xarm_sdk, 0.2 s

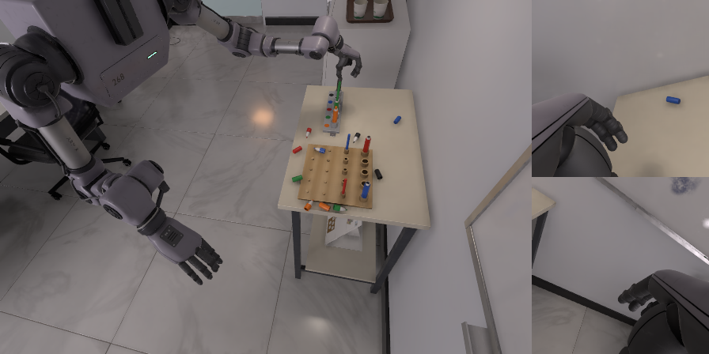R 381 -279 208, 0 0 -100, 100 0 0, 96, tips 15 -12 123, 26 105 124, 5 106 125, -16 106 122, -40 102 103. L 479 588 208, 0 0 -100, -65 -76 0, 45, tips 15 -17 124, 23 -77 125, 5 -77 125, -11 -40 66, -27 -38 59. Base. Camera 726 -431 849, -36 52 -77, 88 46 -10
right.set_servo_cartesian([380.9, -278.9, 207.9, 180.0, 0.1, 89.9])
right.set_gripper_position(850)
right.move_thumb(15.0, -12.1, 123.1)
right.move_index(25.9, 105.4, 124.4)
right.move_middle(5.0, 106.3, 125.3)
right.move_ring(-16.1, 106.2, 121.7)
right.move_little(-39.7, 102.0, 103.2)
left.set_servo_cartesian([479.3, 588.0, 208.4, -179.9, -0.1, -40.3])
left.set_gripper_position(401)
left.move_thumb(15.2, -17.2, 123.6)
left.move_index(23.2, -77.4, 125.1)
left.move_middle(5.0, -77.5, 125.1)
left.move_ring(-11.3, -40.0, 65.9)
left.move_little(-27.1, -37.9, 59.4)
base.move(0.0, 0.0, 0.0)

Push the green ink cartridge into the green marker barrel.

right.set_servo_cartesian([379.5, -280.2, 207.9, 180.1, 0.2, 89.9])
left.set_servo_cartesian([475.2, 586.6, 186.7, -179.7, 0.0, -40.2])
left.set_gripper_position(406)
left.move_thumb(15.3, -16.3, 124.1)
left.move_middle(5.0, -76.9, 125.0)
left.move_ring(-11.5, -40.5, 65.6)
left.move_little(-27.1, -37.8, 59.5)
base.move(0.2, -0.1, 0.0)
